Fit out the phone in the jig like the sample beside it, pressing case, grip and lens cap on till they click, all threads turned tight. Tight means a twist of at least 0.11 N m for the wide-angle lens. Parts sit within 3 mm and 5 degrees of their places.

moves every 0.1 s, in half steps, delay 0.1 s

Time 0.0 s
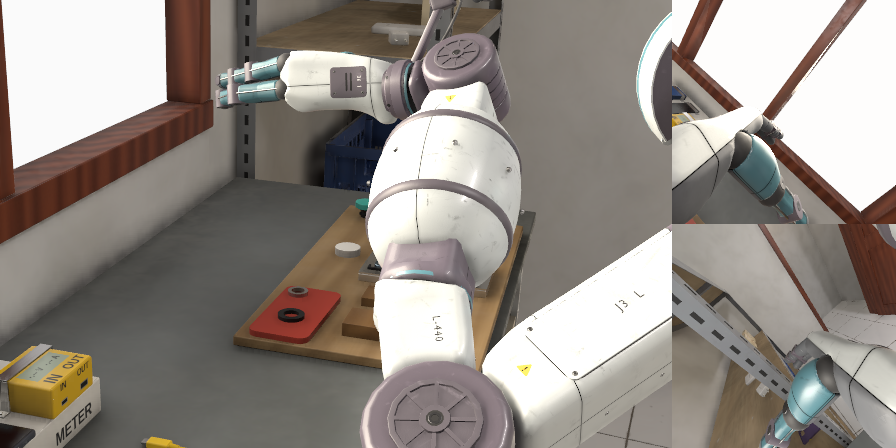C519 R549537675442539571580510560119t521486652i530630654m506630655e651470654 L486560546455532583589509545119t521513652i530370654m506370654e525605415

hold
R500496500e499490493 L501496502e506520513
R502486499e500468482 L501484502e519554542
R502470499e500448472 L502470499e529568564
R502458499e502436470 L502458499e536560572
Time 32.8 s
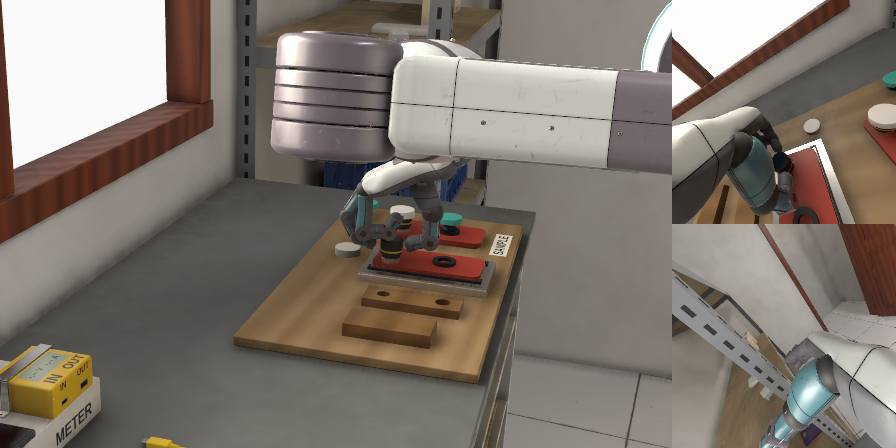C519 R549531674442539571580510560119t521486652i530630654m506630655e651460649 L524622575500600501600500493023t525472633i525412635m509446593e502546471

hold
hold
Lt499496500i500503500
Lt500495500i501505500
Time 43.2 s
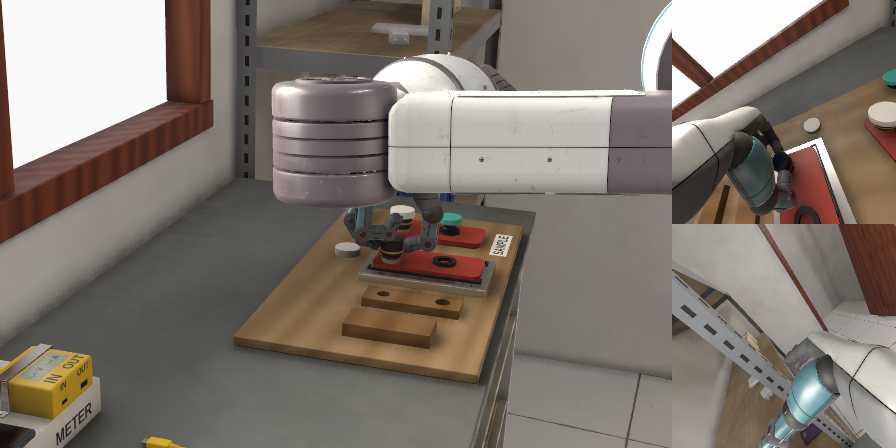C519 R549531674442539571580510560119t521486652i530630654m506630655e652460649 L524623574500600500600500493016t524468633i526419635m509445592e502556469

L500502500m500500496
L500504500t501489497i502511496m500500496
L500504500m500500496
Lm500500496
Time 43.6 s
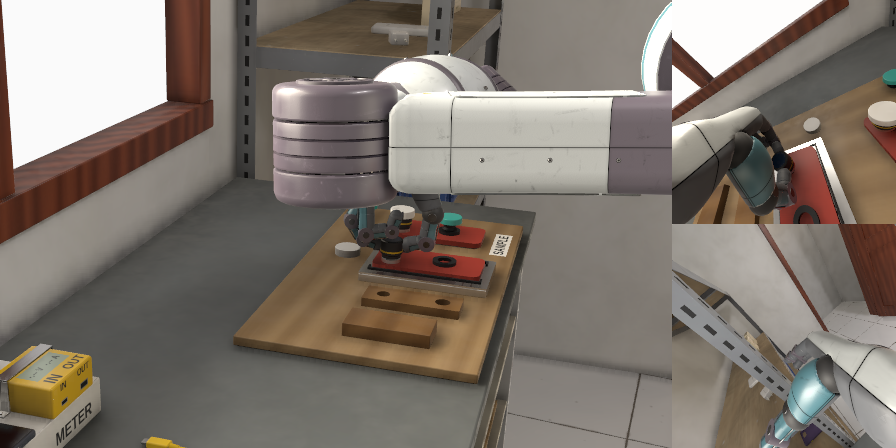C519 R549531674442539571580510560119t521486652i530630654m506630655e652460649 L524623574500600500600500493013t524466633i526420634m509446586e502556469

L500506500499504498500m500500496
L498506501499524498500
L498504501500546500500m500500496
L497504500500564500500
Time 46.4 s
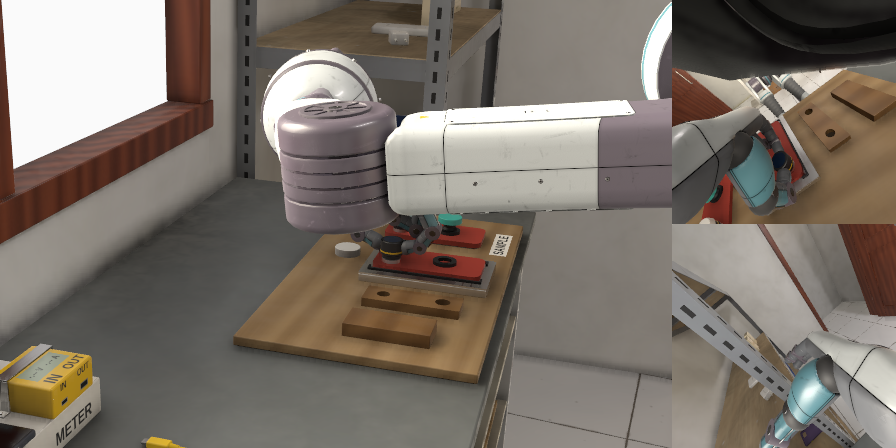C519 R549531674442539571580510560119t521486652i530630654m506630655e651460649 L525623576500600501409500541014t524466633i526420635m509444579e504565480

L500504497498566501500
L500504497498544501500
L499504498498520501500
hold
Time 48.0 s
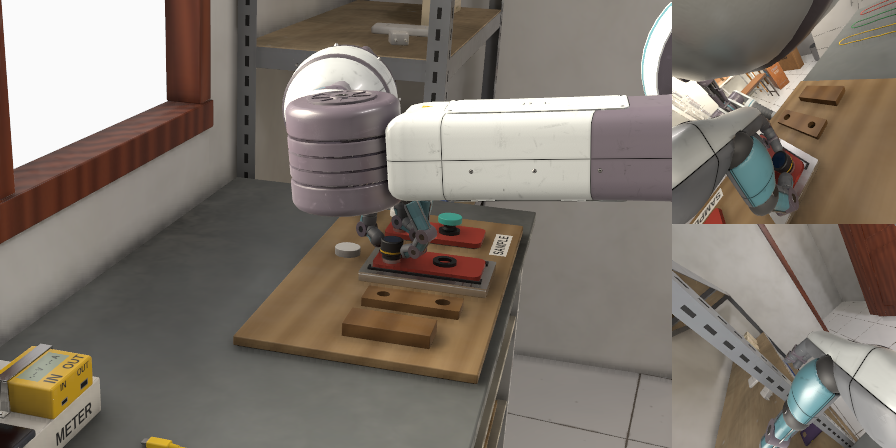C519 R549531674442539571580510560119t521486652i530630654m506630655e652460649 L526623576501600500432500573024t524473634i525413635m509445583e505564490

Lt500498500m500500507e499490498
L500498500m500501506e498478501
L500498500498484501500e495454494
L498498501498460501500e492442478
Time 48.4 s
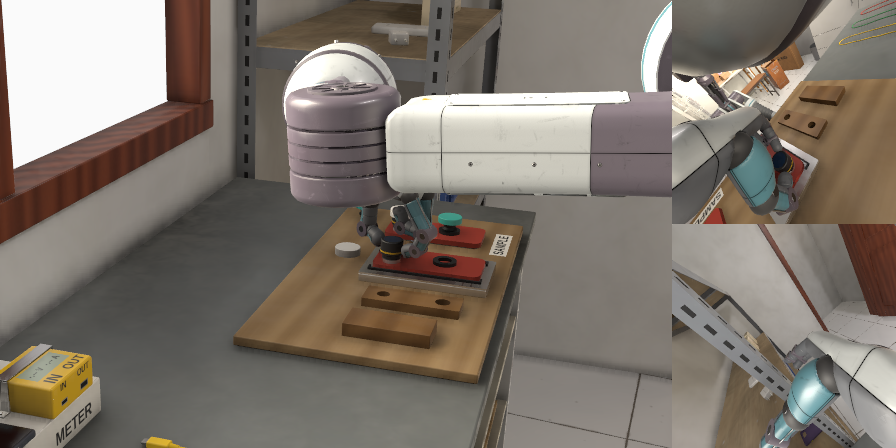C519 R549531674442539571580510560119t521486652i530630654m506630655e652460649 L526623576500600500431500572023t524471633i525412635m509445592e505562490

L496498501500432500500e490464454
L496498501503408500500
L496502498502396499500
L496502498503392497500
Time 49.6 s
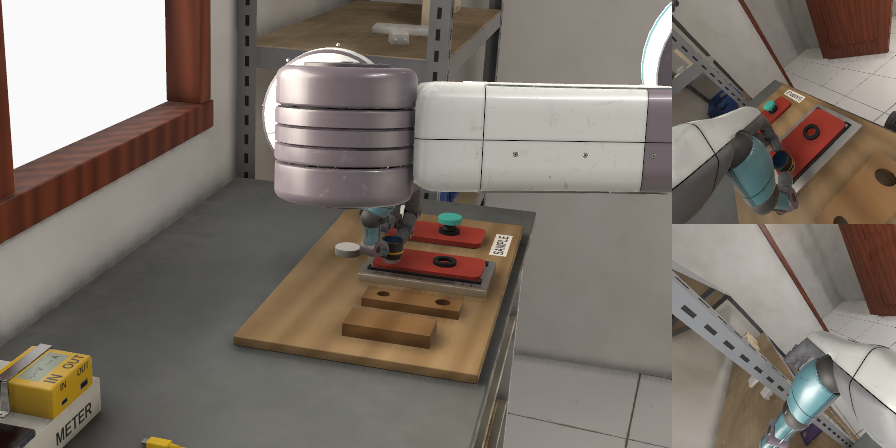C519 R549531674442539571580510560119t521486652i530630654m506630655e652460649 L524623576500600499455499411023t524471633i525412635m509446592e504548445

L499500498503440500500e510416490
L502500499503444500500
L502500496500446500500
L503500497500446500500
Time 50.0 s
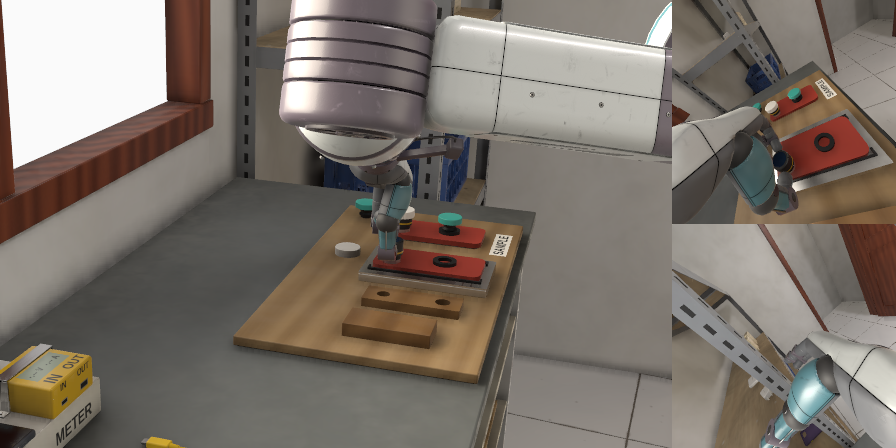C519 R549531674442539571580510560119t521486652i530630654m506630655e652460649 L524623575500600499501499400023t524471633i525412635m509446592e506532443

L502500499501442502500
L499500498501436502500
L499498498501430502500e492536519
L502500499501420502500
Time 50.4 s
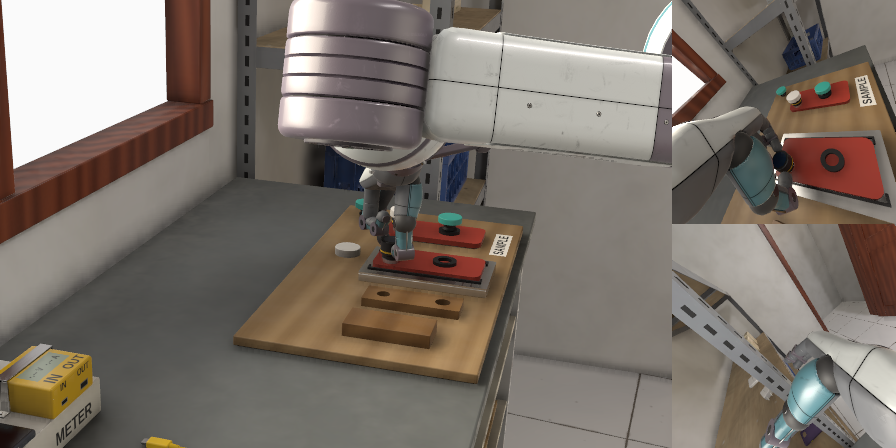C519 R549531674442539571580510560119t521486652i530630654m506630655e652460649 L524623575501600500539499408023t524471633i525412635m509446592e506536442

L504500499500410503500e486530565
L503500500500400503500e486524594
L503500500498396501500
L504502499498410501500e493524602
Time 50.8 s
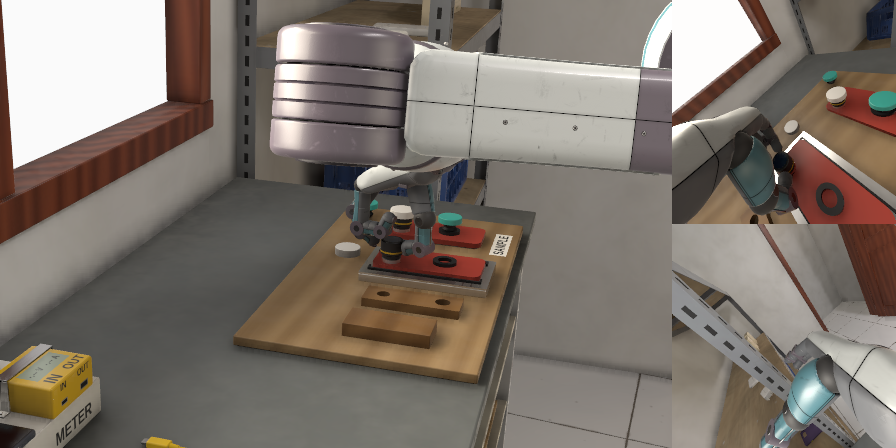C519 R549531674442539571580510560119t521486652i530630654m506630655e651460649 L524623575501600501591499459023t524471633i525412635m509446592e503544459

L503502497497428503500
L503500497497456503500
hold
hold
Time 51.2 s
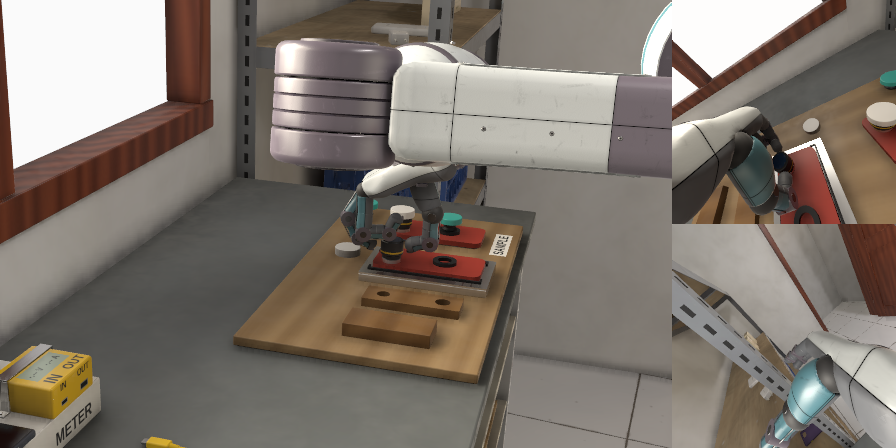C519 R549531675442539571580510560119t521486652i530630654m506630655e652460649 L524623575500600502600500493023t524471633i525412635m509446592e502547469

hold
L500500500497500500500t500499500i500501500
Lt500496500i501504500
Lt500495500i501505500
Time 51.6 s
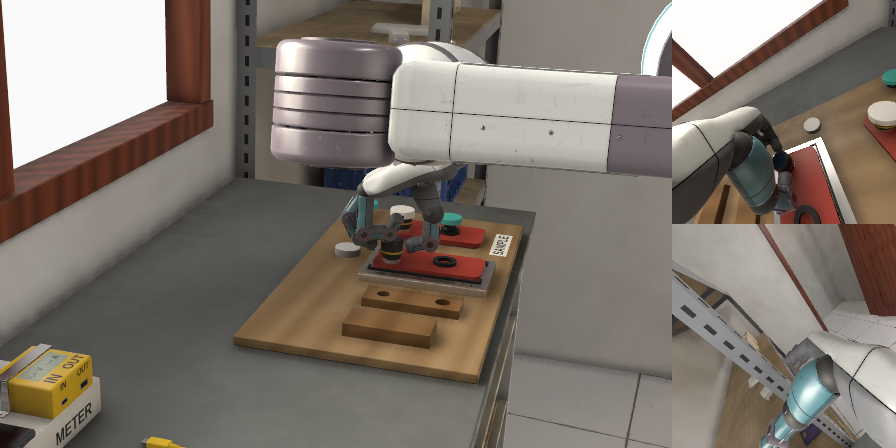C519 R549531674442539571580510560119t521486652i530630654m506630655e652460649 L524623574500600500600500493021t524470633i525413635m509446592e502547471

Li501505500
Lt500501500i500505500
Lt500503499i500505500
L498502501t500499499i500502499
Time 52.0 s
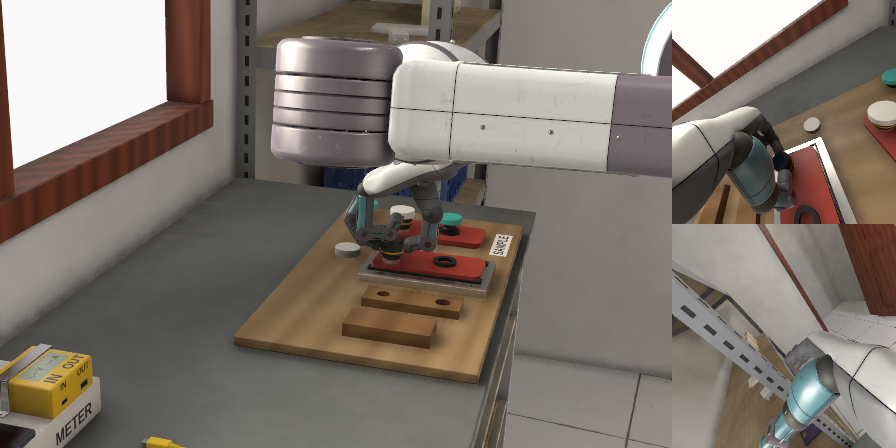C519 R549531674442539571580510560119t521486652i530630654m506630655e652460649 L524623574500600500600500493016t524468634i526418635m509446592e502547471

L500504500t500493498i501506497m500500497
Lt501489497i502509496m500501496
L500504500i502509496m500500496
L500504500t501489497i502511496m500500496
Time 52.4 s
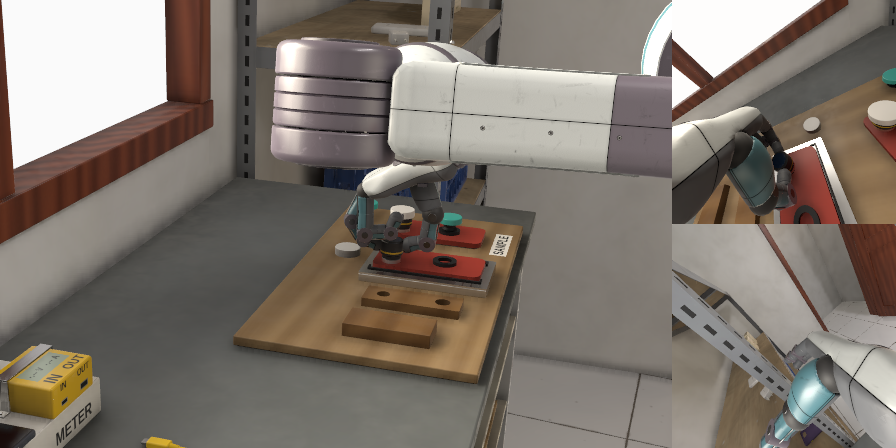C519 R549531674442539571580510560119t521486652i530630654m506630655e652460649 L524623574500600500600500493014t524467633i526420634m509446589e502547471

Lm500500496
L500504500500502500500m500500496
L498504501500520500500i502512496m500500496
L498504501500542500500
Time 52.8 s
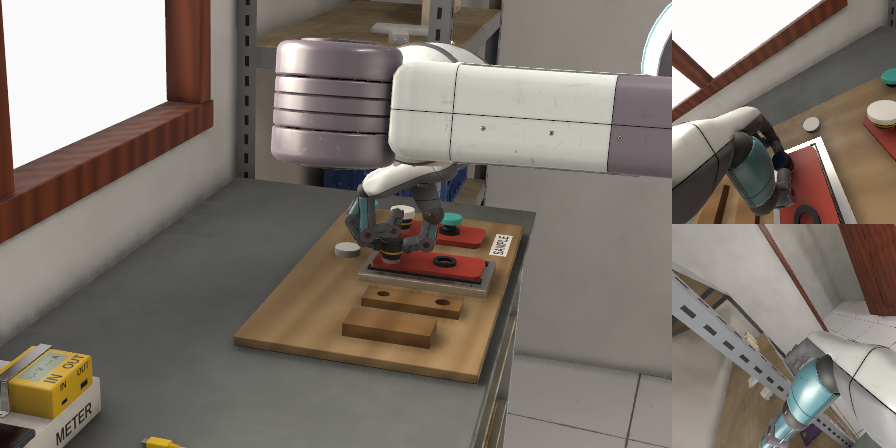C519 R549531674442539571580510560119t521486652i530630654m506630655e652460649 L524623574500600500600500491013t524466633i526420635m509446584e502548471

L498504501500562500500m500500496
L497504503499574498500
L497504503499578498500
L498504501502580499500m500498498
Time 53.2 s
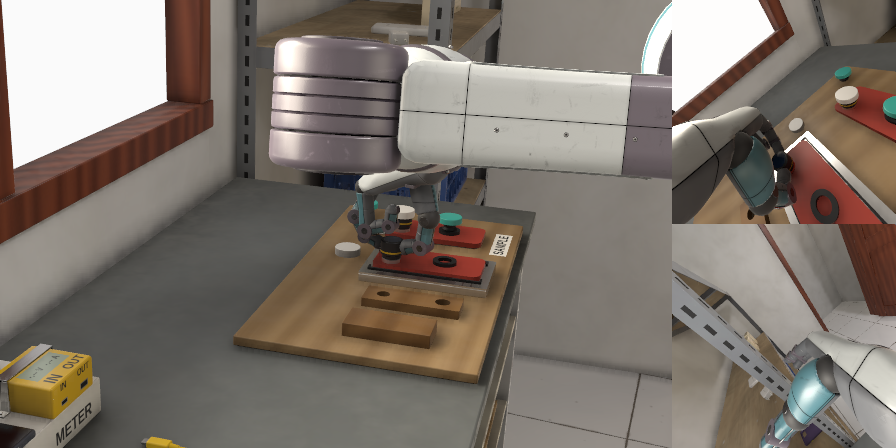C519 R549531674442539571580510560119t521486652i530630654m506630655e652460649 L524623575500600499586500449013t524466633i527420635m509446580e502545459

L498504501502580499500
L498504501500580497500
L500504503500580497500
L500504503500580497500
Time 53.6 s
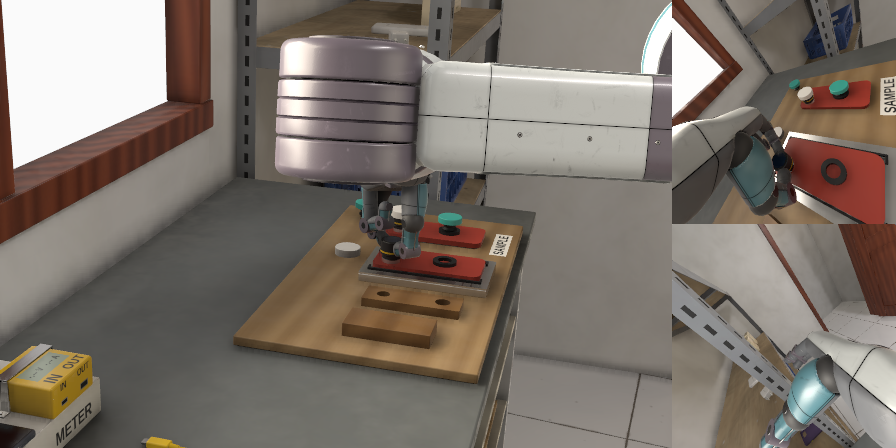C519 R549531674442539571580510560119t521486652i530630654m506630655e652460649 L524623575499600499538499408014t524466633i527420635m509444578e505542442

L501504502500580497500
L501504502501576494500
L503504503501574494500
L501504502500578497500
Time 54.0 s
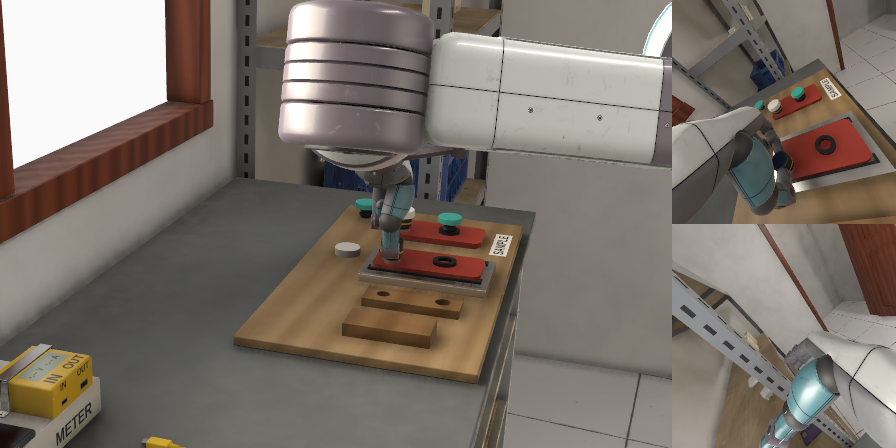C519 R549531675442539571580510560119t521486652i530630654m506630655e652460649 L524623576501600499485499401014t524466633i527420635m509444578e505538442

L501504502501584502500
L501506502501586502500
L503506500500584500500
L503506500499582498500
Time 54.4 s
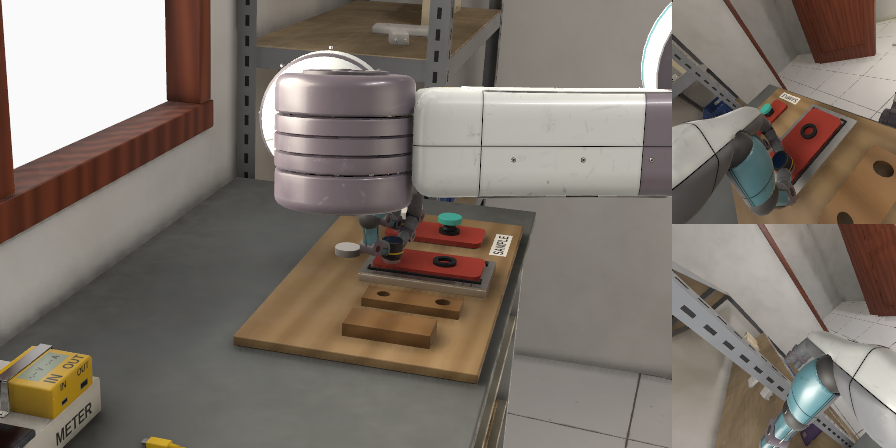C519 R549531674442539571580510560119t521486652i530630654m506630655e652460649 L524623576499600501438500422014t524466633i527420635m509444578e504550446

L503506500497580500500
L503506500497580500500
L503506500497580500500
L503506500498580501500
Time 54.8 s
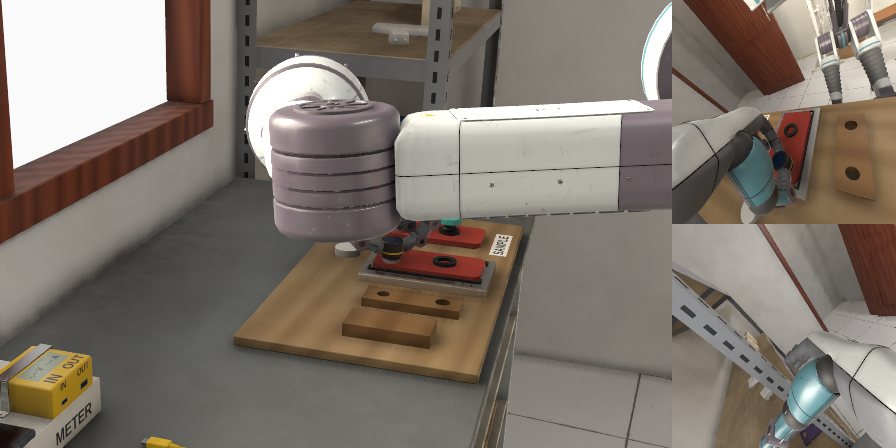C519 R549531674442539571580510560119t521486652i530630654m506630655e652460649 L525623576500600501405501468014t524466633i527420635m509444578e503560460

L503506497498580501500
L503504497498580501500
L503506497497580503500
L503504497497580503500
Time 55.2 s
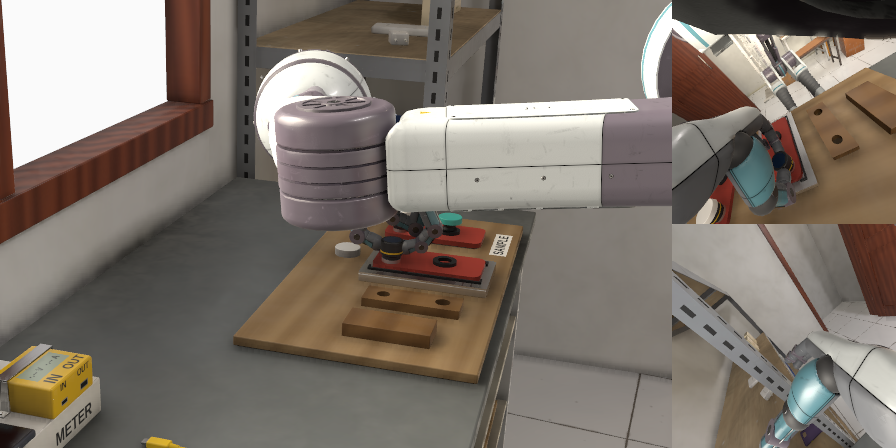C519 R549531674442539571580510560119t521486652i530630654m506630655e652460649 L525623576501600501405500531014t524466633i527420635m509444578e503563479

L502504499498576501500
L502504499498568501500
L500504497498550501500
L500504497498526501500t502489496
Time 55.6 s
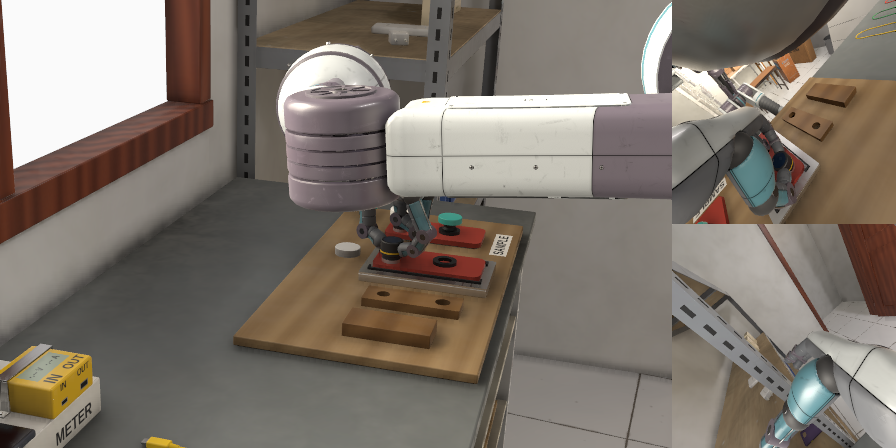C519 R549531674442539571580510560119t521486652i530630654m506630655e652460649 L526623576501600500427500568014t524466633i527420635m509444578e504562488

hold
hold
L500500500500500500500t501492497i501509497
Lt500497499i500503499
Lt500501500i501500500
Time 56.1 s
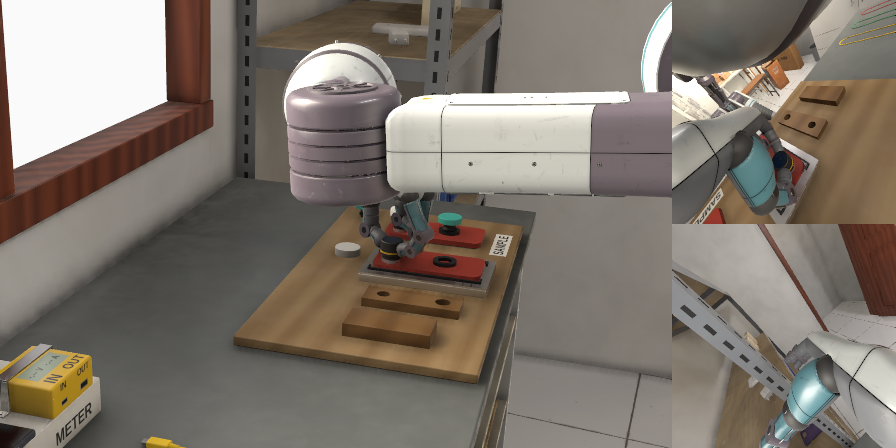C519 R549531674442539571580510560119t521486652i530630654m506630655e652460649 L526623576501600500432501573015t525467633i527419635m509444578e505562490

Li500499500
Lt500501500
Lt500501500i500499500
Lt500503500i500497500
Lt500506499i499494499m500501504
Lm500502509
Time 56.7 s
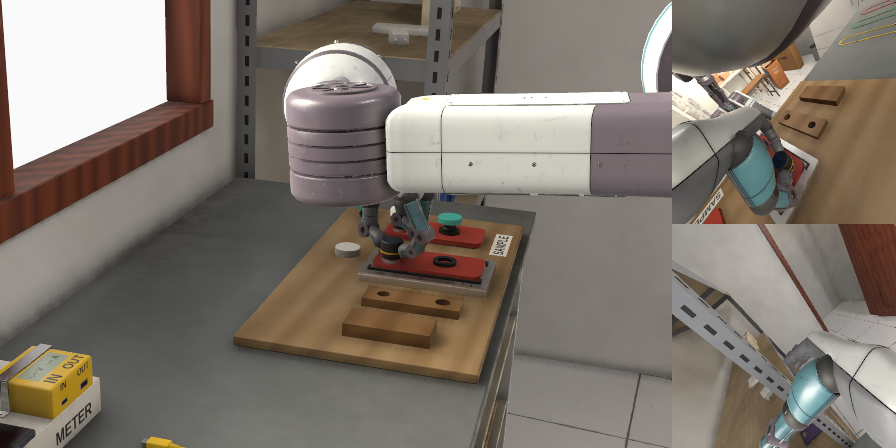C519 R549531674442539571580510560119t521486652i530630654m506630655e652460649 L526623576501600500432500573020t525469633i527416635m509444578e505562490

Lt500502500i499497500m500502509
Lt499499500m500501509
Le499488498
L499500498500496500500m500499504e497480497
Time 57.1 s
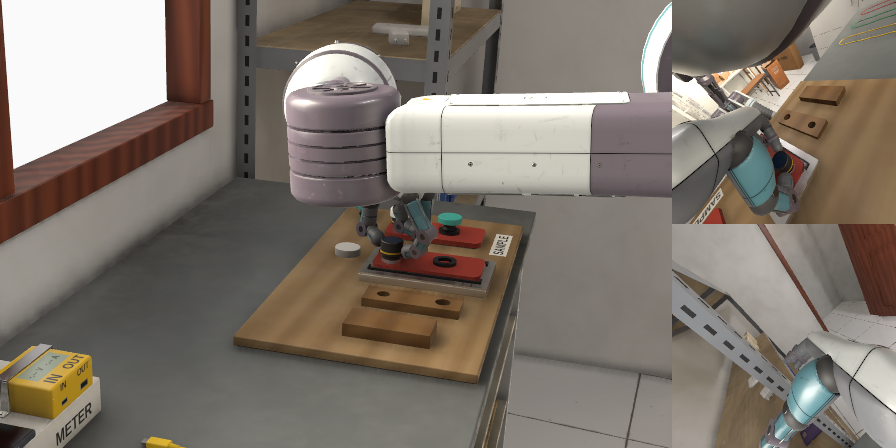C519 R549531674442539571580510560119t521486652i530630654m506630655e652460649 L526623576501600500432500573023t524472633i525412635m509446590e505562490

L497498500501476502500t500499500e496488485
L498498501500452500500
L498500501500424500500e492514447
L498502501502404499500
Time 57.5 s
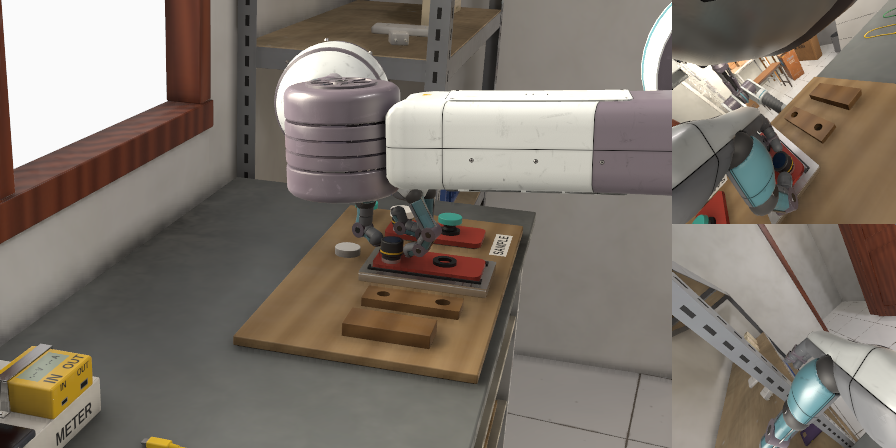C519 R549531674442539571580510560119t521486652i530630654m506630655e652460649 L526623576500600499412500548023t524471633i525412635m509445592e504561485

L494500499502394499500e491514401
L496500498502394499500
L496498498503394500500e498502388
L497500500504394499500
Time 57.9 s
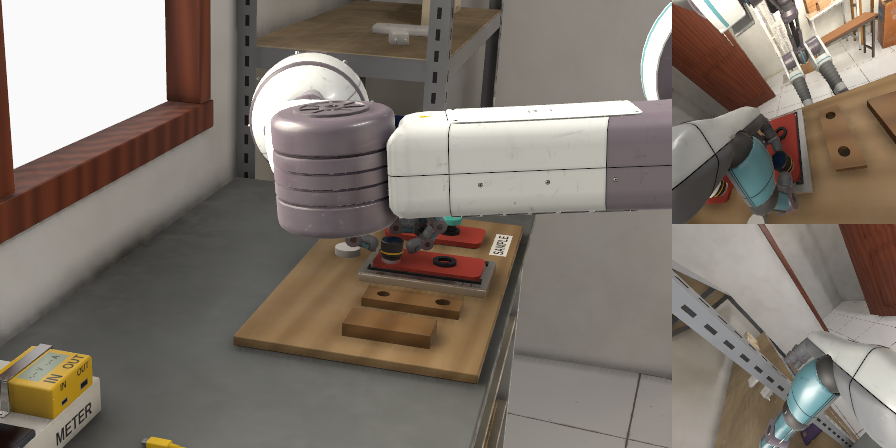C519 R549531674442539571579510560119t521486652i530630654m506630655e652460649 L525623576499600498401499484023t524471633i525412635m509445592e503562470

L496498498504396499500e507484391
L497500497504400499500
L499498498504410499500e509458420
L500498500504422499500
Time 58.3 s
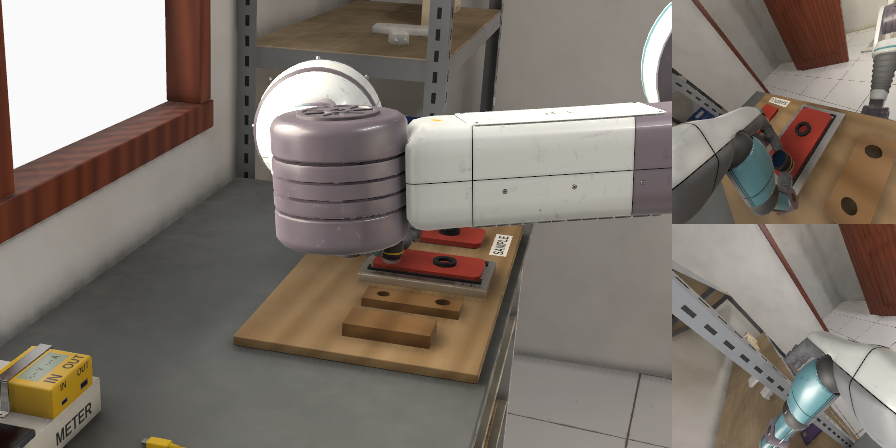C519 R549531674442539571579510560119t521486652i530630654m506630655e652460649 L524623576499600498437498422023t524471633i525412635m509445592e504559450

L499498498504430499500
L500500497503434500500
L500500497503438500500e505438481
L500500497501440502500
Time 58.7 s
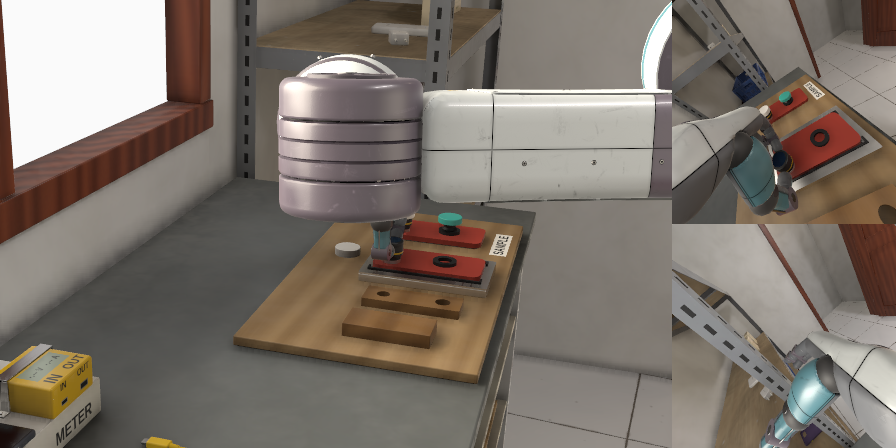C519 R549531674442539571580510560119t521486652i530630654m506630655e652460649 L524623576500600499482499402023t524471633i525412635m509445592e505550440

L502500499501440502500
L502500499501436502500
L502500499501432502500
L500498497501428502500e495526525
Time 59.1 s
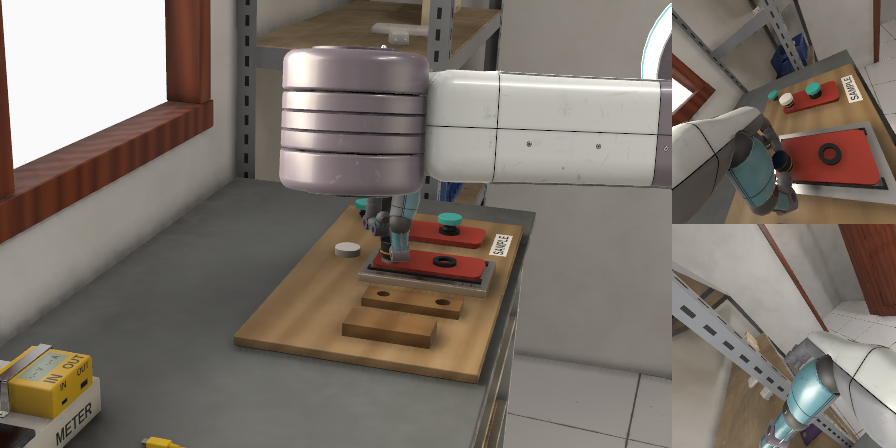C519 R549531674442539571580510560119t521486652i530630654m506630655e652460649 L524623575501600499533499406023t524471633i525412635m509445592e505546440

L502500499501418502500
L502500499500408503500e487528570
L504502499498400501500
L503498500498396501500e489526613
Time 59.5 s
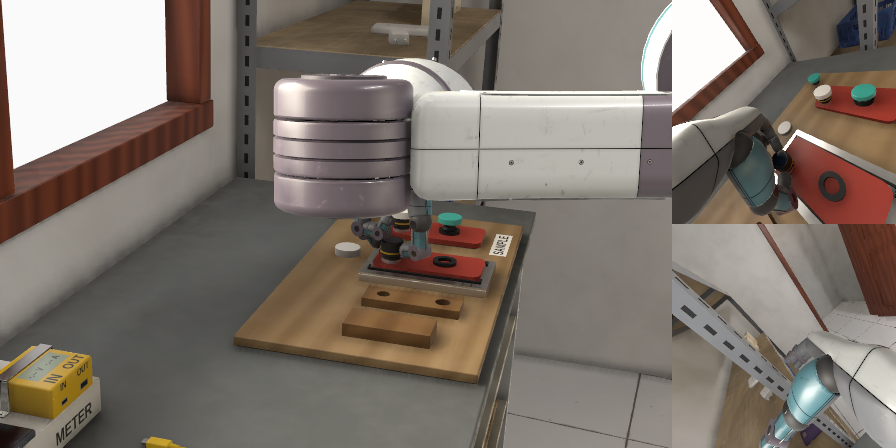C519 R549531674442539571580510560119t521486652i530630654m506630655e652460649 L524623574501600501577500436023t524471633i525412635m509445592e504551447

L504500499497410503500
L503498500495432504500
L503502500497460503500
L502502499
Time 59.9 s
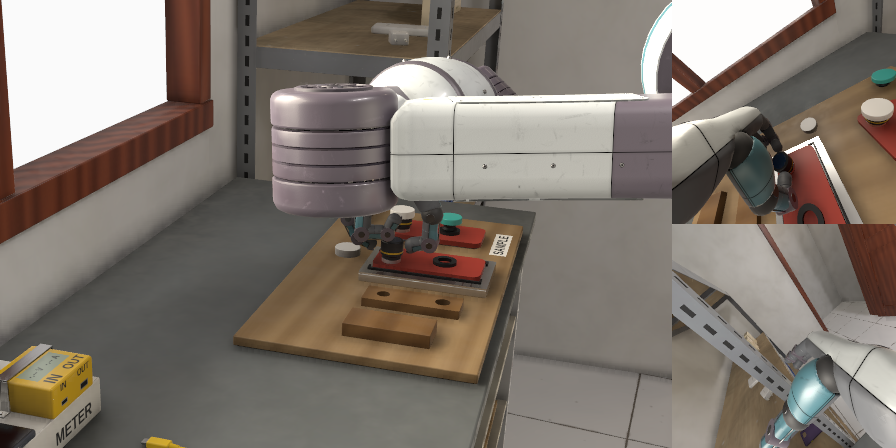C519 R549531675442539571580510560119t521486652i530630654m506630655e652460649 L524623575501600501599499489023t524471633i525412635m509445592e502557466

hold
hold
Lt500499501i500501500
Lt500496500i500505500
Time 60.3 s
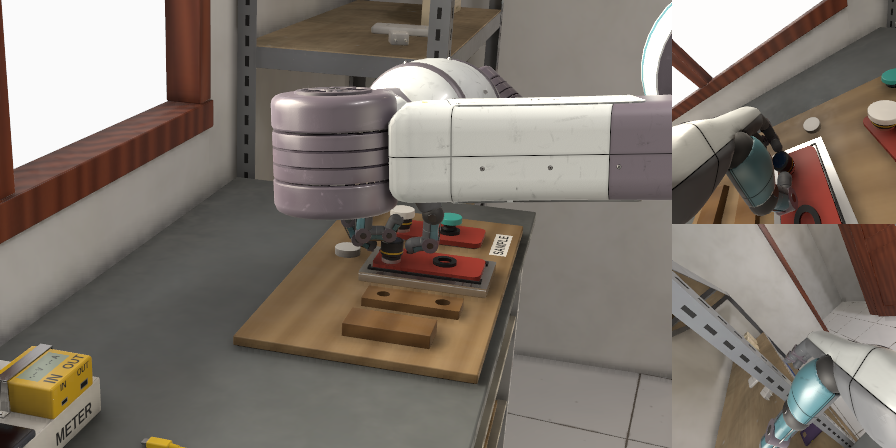C519 R549531674442539571580510560119t521486652i530630654m506630655e652460649 L524623574500600501600500492023t524471633i525412635m509445592e502558468

Lt500495500
Li500505500
Lt500502500i500505500
Lt500503500i500505500
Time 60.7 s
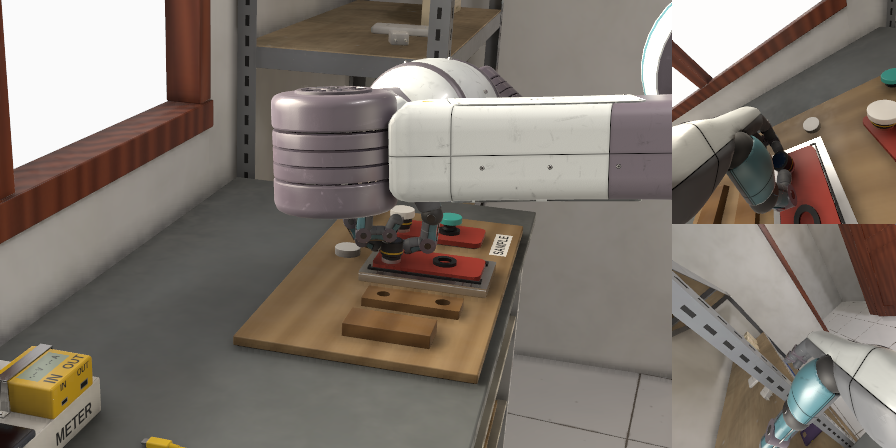C519 R549531674442539571580510560119t521486652i530630654m506630655e652460649 L524623574500600500600500492016t524468633i526418635m509445592e502558468

Lt500500499i500502499
L500502500t501494498i501505497m500501497
L503504500t501489497i502509496m500501496
Lt501490497i502510496
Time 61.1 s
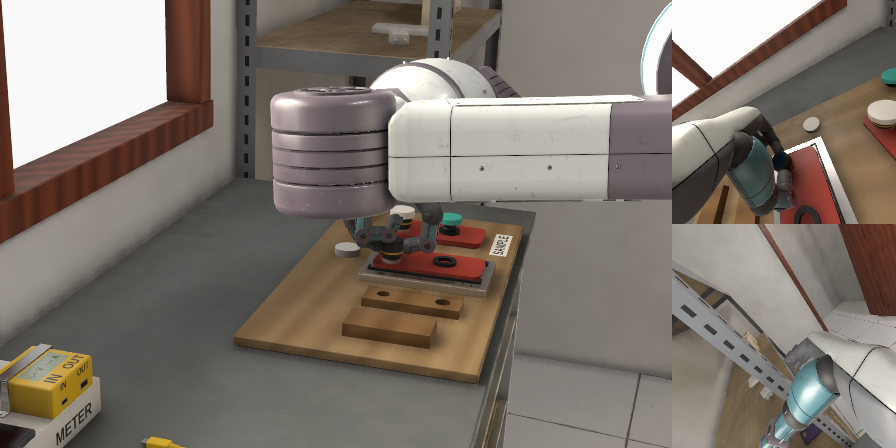C519 R549531674442539571580510560119t521486652i530630654m506630655e652460649 L524623574500600500600500492015t524468632i526420635m509446591e502558468

L500504500t501489497i502511496m500500496
Li502512496m500500496
Lm500500496
Lm500500496
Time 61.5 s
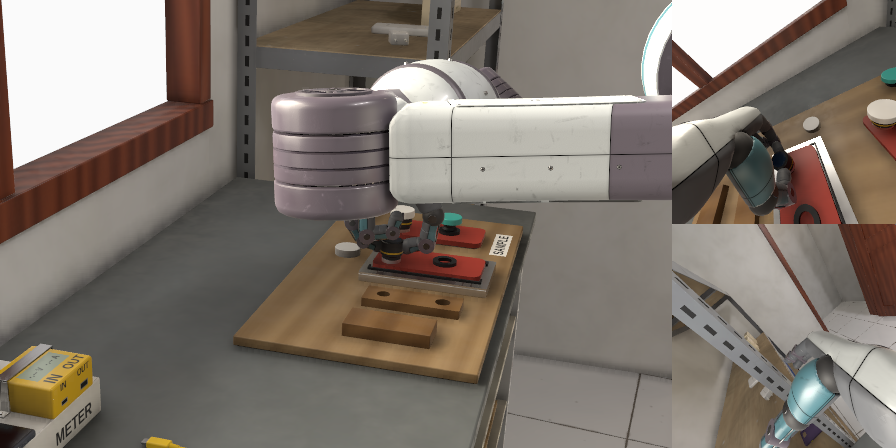C519 R549531674442539571580510560119t521486652i530630654m506630655e652460649 L524623574500600501600500492013t524466632i526420635m509446585e502558468

L498506501500502500500
L498504501497522500500m500500496
L498504501497546500500
L497504503500566500500
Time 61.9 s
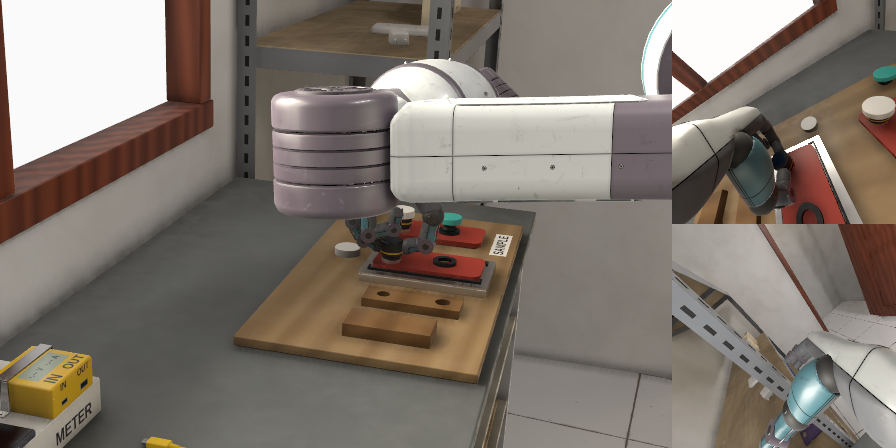C519 R549531674442539571580510560119t521486652i530630654m506630655e652460649 L524623574500600499597500477013t524466633i526420635m509446580e502557464

L497504503502576499500m500499498
L498504501499578498500
L498506501500580500500
L498506501502580499500
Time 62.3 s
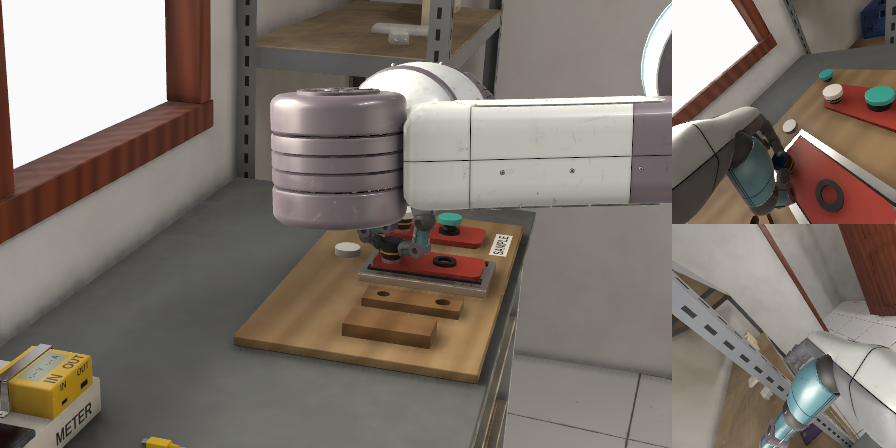C519 R549530674442539571580510560119t521486652i530630654m506630655e652460649 L524623575499600499576500435013t524466633i526420635m509445579e503555452

L498504501500580497500
L500504503500580497500
L501504502500580497500
L501504502502580499500
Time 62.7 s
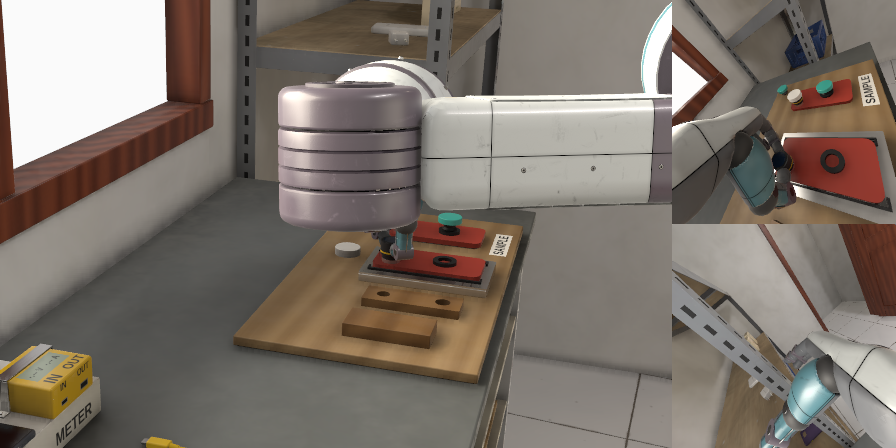C519 R549531674442539571580510560119t521486652i530630654m506630655e652460649 L524623575500600499529499404013t524465633i526419635m509445579e505551440

L501504502502578499500
L501504502499578498500
L501506502499580498500
L501506502499580498500
